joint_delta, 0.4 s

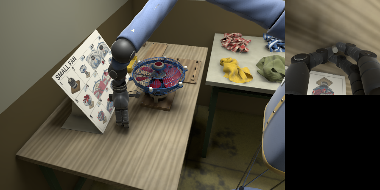R joints 112 7 -121 96 -54 21 63, 742 123 11, -5 9 -99, -44 89 11, 0, tips 0 -8 174, 15 17 178, -15 -2 173. Torso joints 621. Base. Camera 316 779 782, 34 -70 -62, -91 -41 -4

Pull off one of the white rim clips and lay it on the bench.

Rt500504498i500494498m500498499 B500500500
